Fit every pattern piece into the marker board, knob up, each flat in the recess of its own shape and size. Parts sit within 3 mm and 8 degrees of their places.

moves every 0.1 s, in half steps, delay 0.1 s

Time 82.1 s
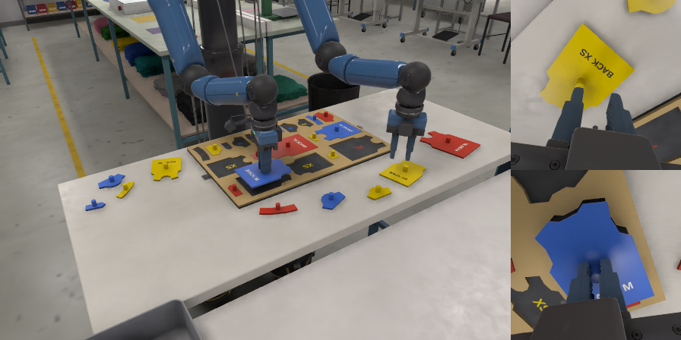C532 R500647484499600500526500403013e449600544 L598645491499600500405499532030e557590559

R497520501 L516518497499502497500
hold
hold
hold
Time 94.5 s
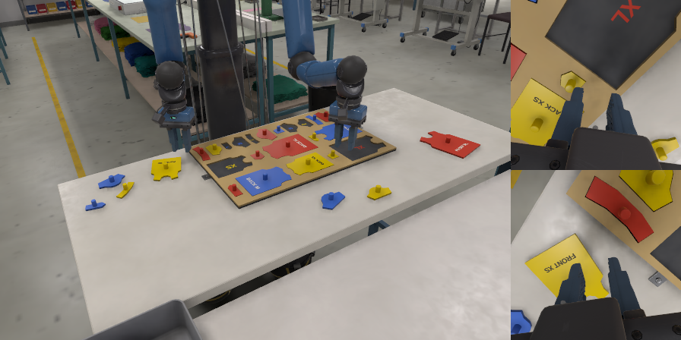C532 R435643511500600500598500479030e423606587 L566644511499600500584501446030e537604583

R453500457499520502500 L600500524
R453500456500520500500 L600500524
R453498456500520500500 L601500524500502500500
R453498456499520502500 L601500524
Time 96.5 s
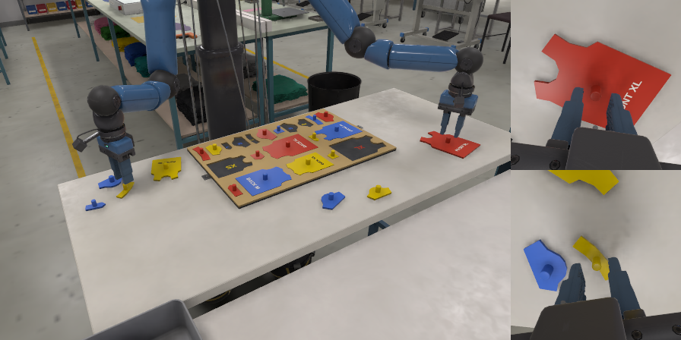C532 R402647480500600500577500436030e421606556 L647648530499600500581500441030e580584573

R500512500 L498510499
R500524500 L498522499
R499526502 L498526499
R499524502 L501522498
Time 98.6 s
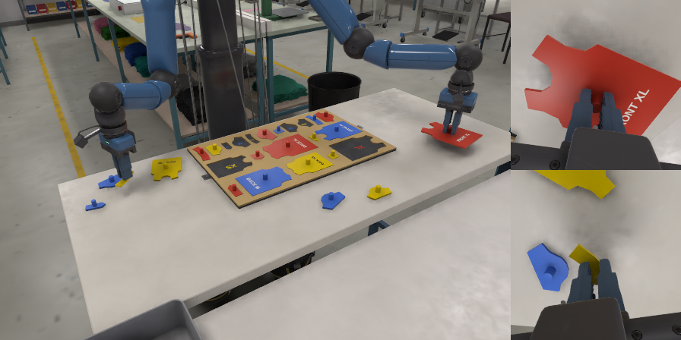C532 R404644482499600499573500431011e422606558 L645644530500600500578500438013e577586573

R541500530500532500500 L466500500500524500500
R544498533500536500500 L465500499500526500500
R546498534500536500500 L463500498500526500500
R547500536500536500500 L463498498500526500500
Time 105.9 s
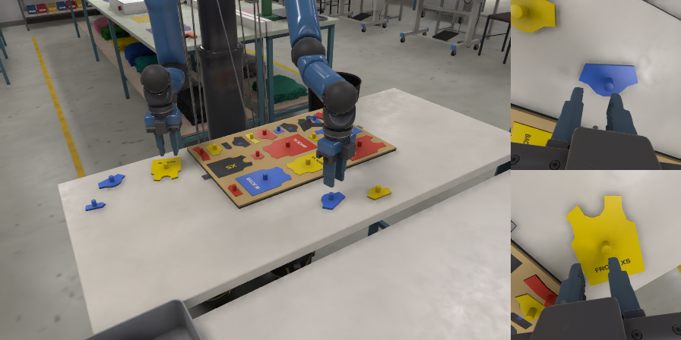C532 R427645507500600501400500498030e425607584 L543645462500600500426500433030e535581541

R486518491 L494518487
R497504497498500499500
hold
hold
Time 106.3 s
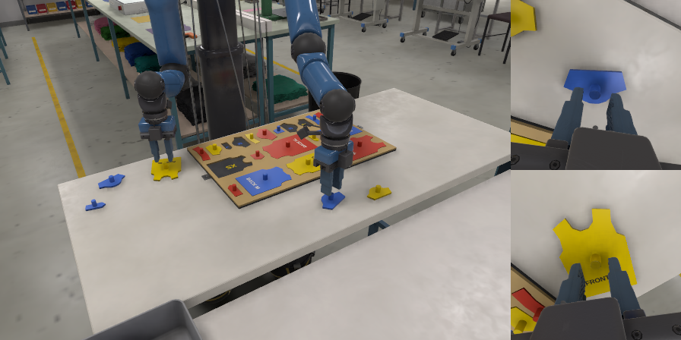C532 R425647506500600500400500498030e425607584 L542648460500600500426500433030e534579539

hold
hold
R500512500 L501512498
R500524500 L503522499
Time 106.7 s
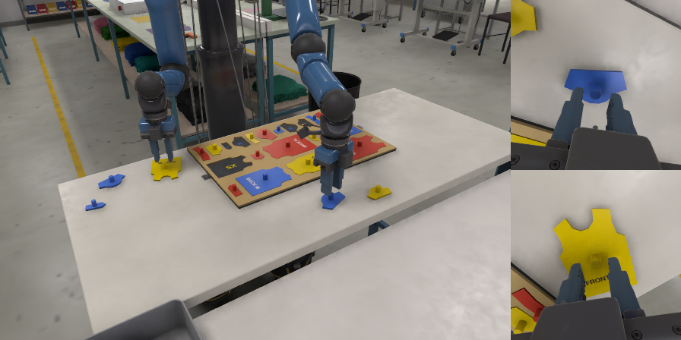C532 R425648506500600500400500498030e425607584 L542649460500600500426500433030e534579539

R500528500 L502526501
R500524500 L500524500
R499516502 L500518500
R499510502 L500510500
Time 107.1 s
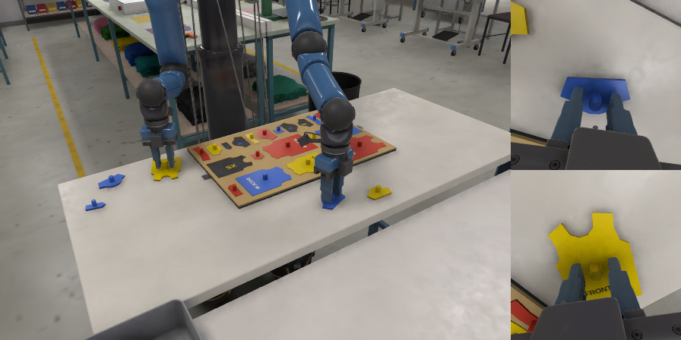C532 R425654506500600500400500498030e425606585 L543654460500600500426500433030e535577537

hold
hold
R500500500500500500470 L500500500500500500470
L500500500
hold
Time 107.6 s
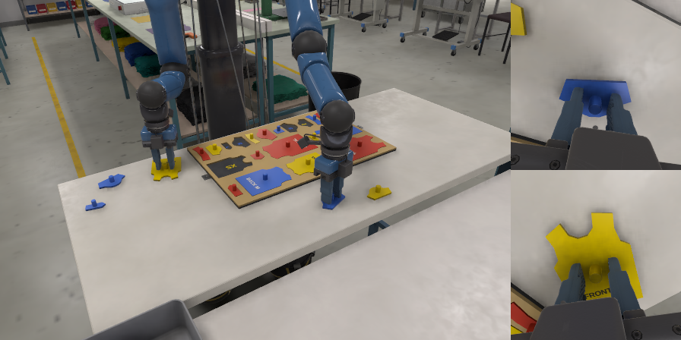C532 R425654506500600500400500498030e425606585 L543655460500600500426500433029e535577537

hold
hold
hold
R500496500 L500494500
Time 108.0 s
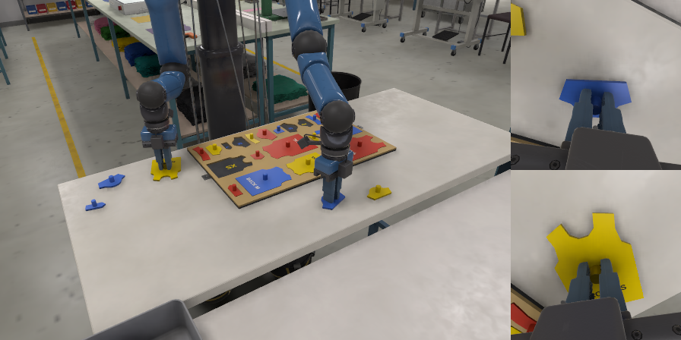C532 R425654506500600500400500498013e425606585 L543655460500600500426500433013e535577537

R500476500 L500476500
R502456501 L499458504
R506452502500494500500 L499452510500504500500
R510458501500488500500 L497460522500510500500
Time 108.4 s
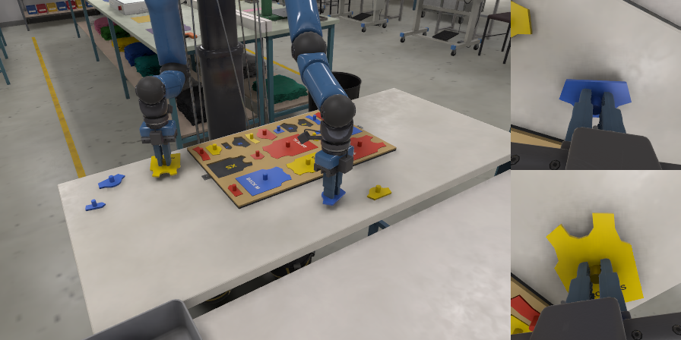C532 R425648506500600500400500498013e425607584 L542648460500600500425500433013e534580540

R517474499500482500500 L494476538500520500500
R523492499500474500500 L491492554502528501500
R530500499500466500500 L487500565502534501500
R534500500500464500500 L487502572500536500500
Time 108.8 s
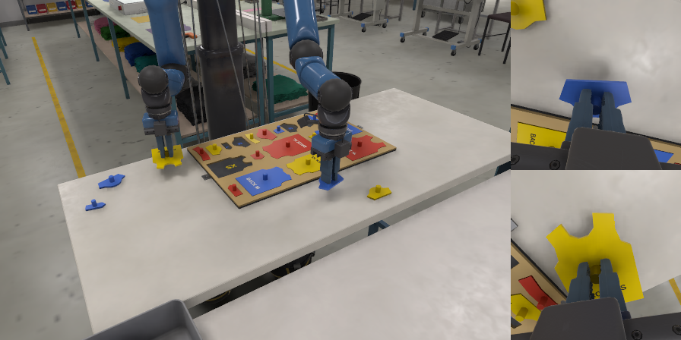C532 R429644506500600500402500481013e424607583 L541644469500600500415500447013e533590551

R534498500500462500500 L487500573500538500500
R534498500500462500500 L487500572502538501500
R534500500500464500500 L487500572503538499500
R534500500500462500500 L487500572500538500500
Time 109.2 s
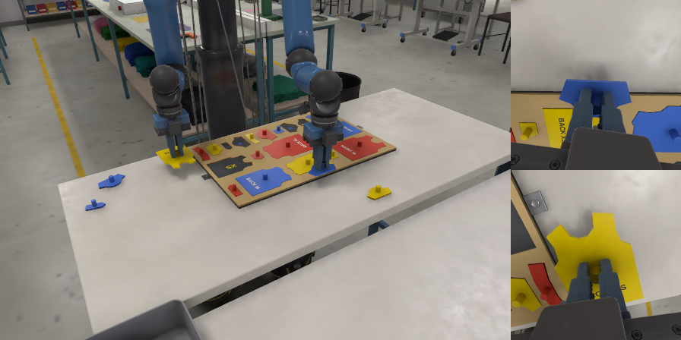C532 R437644506500600500412499453013e423607582 L538644486500600500403500474013e531599566

R534498500501462498500 L487500572500538500500
R534498500501464498500 L489500572502536501500
R534500498500464500500 L489500574502536501500
R534500498500462500500 L487502573500538500500
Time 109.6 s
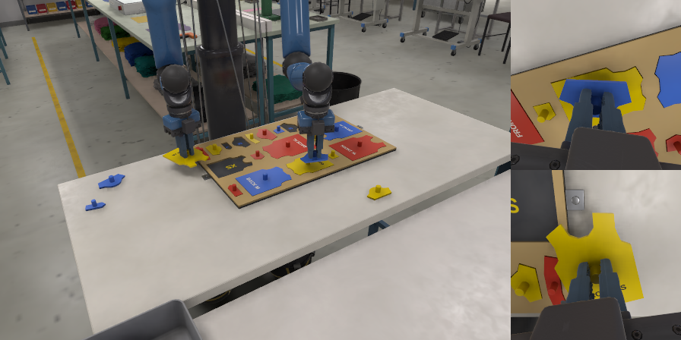C532 R444644506500600500428500430013e423607579 L535644502500600500400500502013e530604581

R534498500500462500500 L487502572500538500500
R534498500500464500500 L487500572500538500500
R534500500500464500500 L487500572500538500500
R534500500500462500500 L487500572502536501500
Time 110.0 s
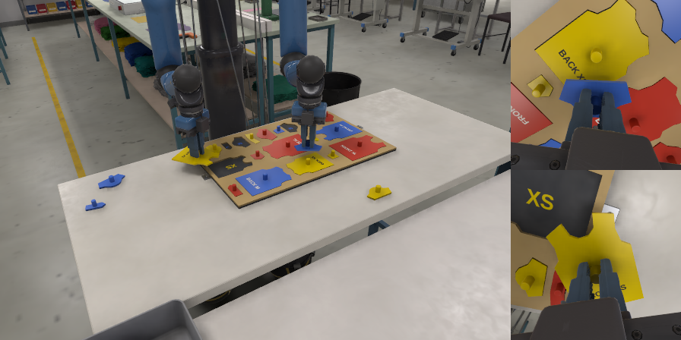C532 R452644506500600500451500413013e423607576 L532644518500600499405500532013e528607597

R532498500501462498500 L487500572502536501500
R532498500501464498500 L487500572500538500500
R534500498500464500500 L487500572500538500500
R534500498500462500500 L487500572500538500500
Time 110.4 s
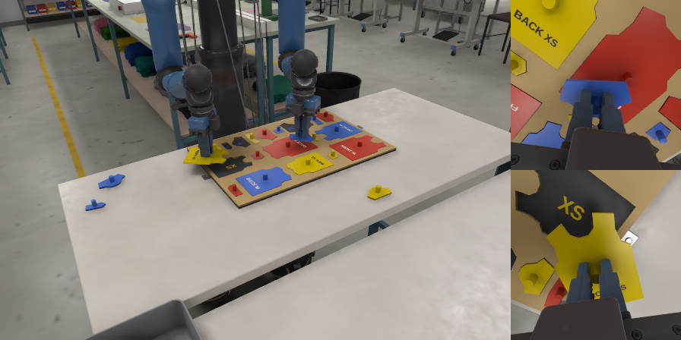C532 R459644506500600500478500402013e424607573 L530644534500600500418500558013e528607613

R534498500500462500500 L487500572500538500500
R534498500500464500500 L487500572500536500500
R534500500500464500500 L487500572500536500500
R534500500501464498500 L487500572502536501500
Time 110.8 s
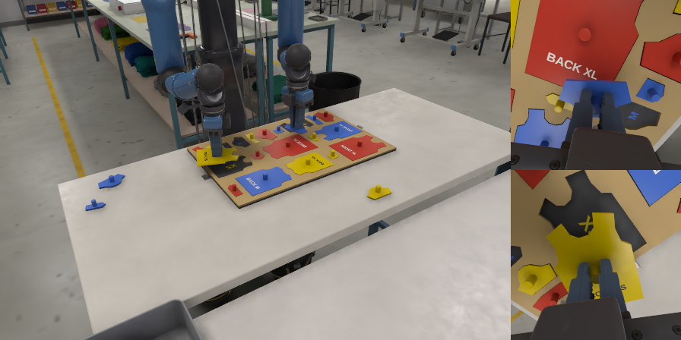C532 R467644505499600500507500400013e426607570 L527644550500600499438500579013e528604630

R530498499501466498500 L489500566502534501500
R528500498500470500500 L490500558500530500500
R519506500500478500500 L493506542500522500500
R513512500500486500500 L495514528500514500500
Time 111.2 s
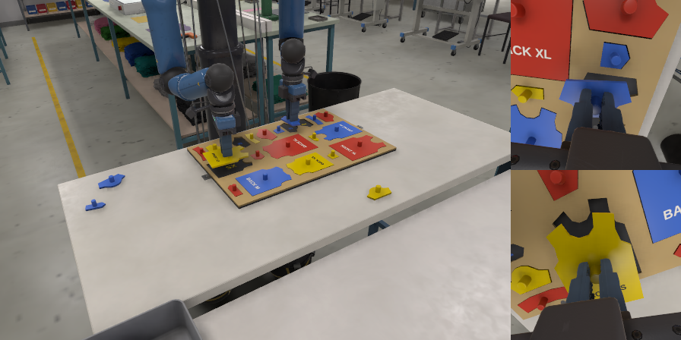C532 R474644505500600500532500405013e428607567 L524644564500600500459500591013e531599643

R504524499 L498526514500506500500
R501530498500498500500 L499532504
R500520500 L500520500
R500506500 L500506500500500500500
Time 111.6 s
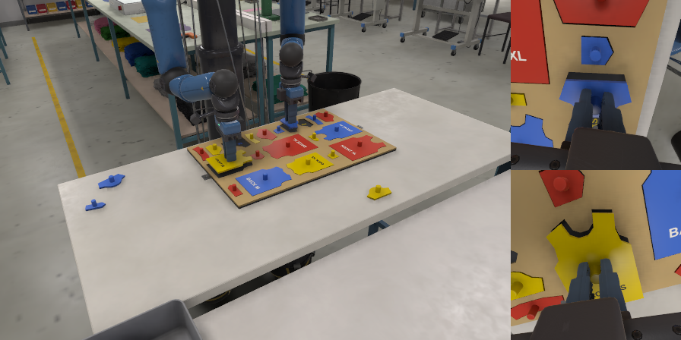C532 R475650505500600500536501407013e428607568 L524650566500600500463500593013e532598646

L500500500
hold
hold
R500502500 L498502499
R500506500 L498508499
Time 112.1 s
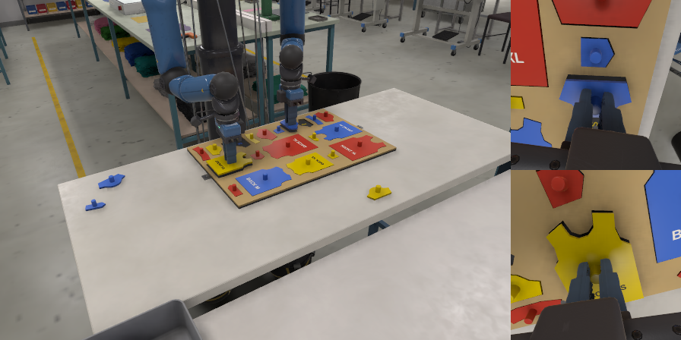C532 R475650505500600500536500407013e428607568 L524650566500600500464500593013e532598645

R499510502 L498512499
R499512502 L500512500
R500510500 L500510500
R500506500500500500517 L500506500500500500517
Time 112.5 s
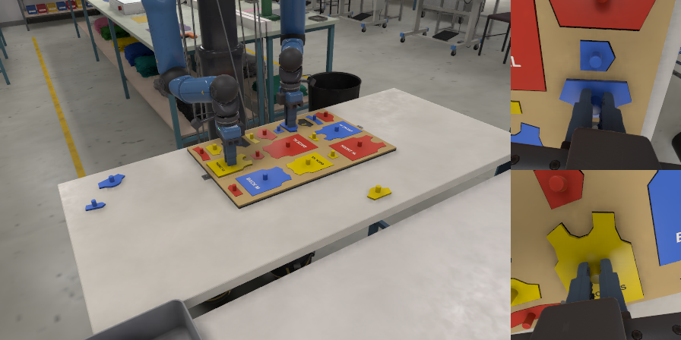C532 R475652505500600500536500407013e428607568 L524653566500600500464500593013e532598645

L500502500
hold
hold
hold
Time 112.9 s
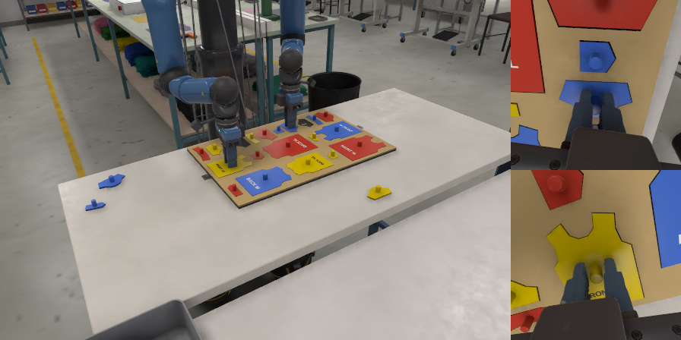C532 R475653505500600500536500407030e428607568 L524653566500600500464500593021e532598645

R500500500
R500498500 L500496500
R500482500 L500482500
R498464499 L500464500
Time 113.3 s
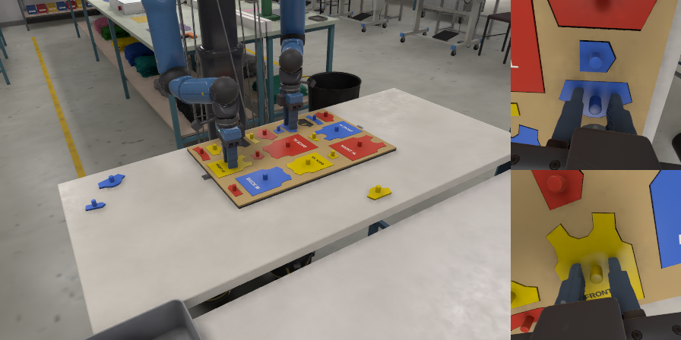C532 R475652505500600500536501407030e428607568 L524652566500600500464500593030e532598645

R487458494 L499458502
R473460487 L499462502
R451476476500502500500 L500478500
R429492465500504500500
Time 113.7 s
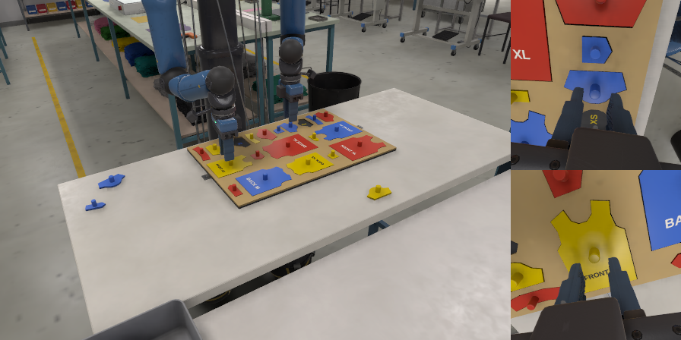C532 R470644503500600500536500407030e428607567 L524644566500600500464500593030e532598645

R415500458500504500500
R408500453499506502500
R404500452499506502500
R404500452499504502500 L500498500
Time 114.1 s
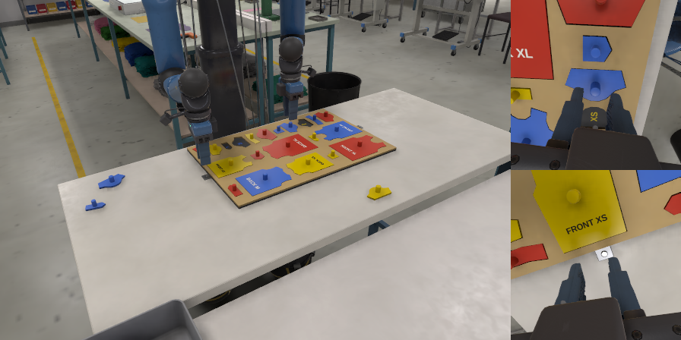C532 R451643494500600500532500405030e427607566 L524644566500600500464500593030e532598645

R404500452499504502500
R404500452499506502500
R402500452
R402500452500504500500
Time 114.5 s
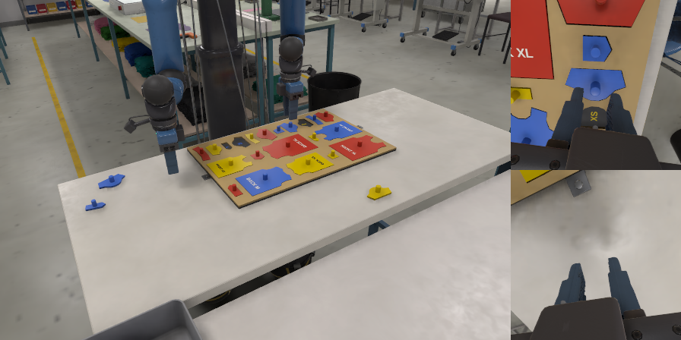C532 R430643483500600500528500404030e425607559 L524644566500600500464500593030e532598645

R404500452500506500500
R404500452499506502500
R402500452497504501500
R406500453497504501500
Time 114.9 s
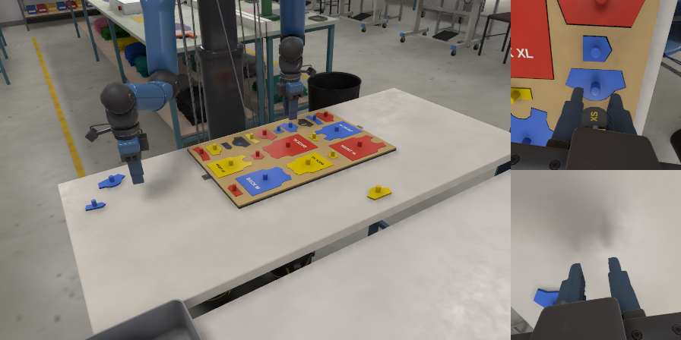C532 R408644473501600501525500403030e420604547 L524644566500600500464500593030e532598645

R412498455499506502500
R421500460
R444514471499502502500
R466524483499502502500
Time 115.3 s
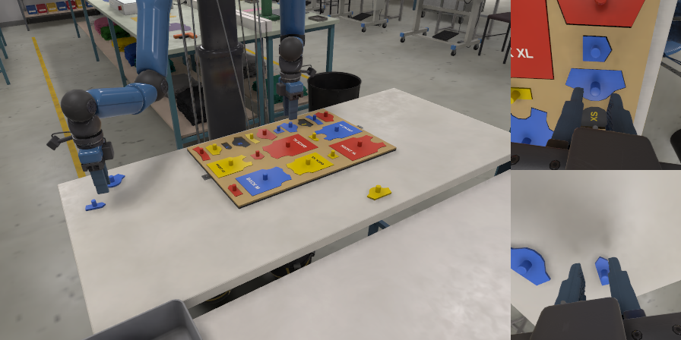C532 R390644464500600500522500402030e414600538 L524644566500600500464500593030e532598645

R483518493
hold
hold
hold
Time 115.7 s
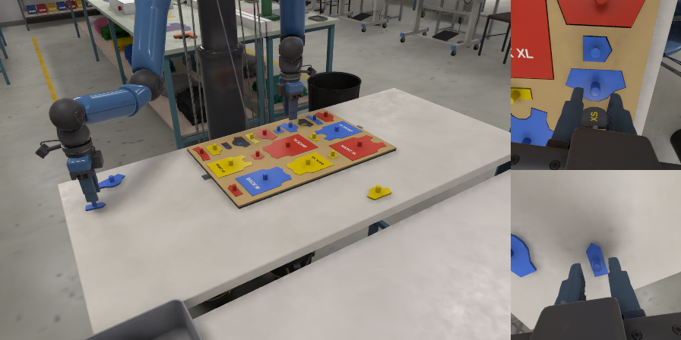C532 R387647462500600500521500402030e413600537 L524644566500600500464500593030e532598645

hold
hold
R503512499 L500500500
R503524499
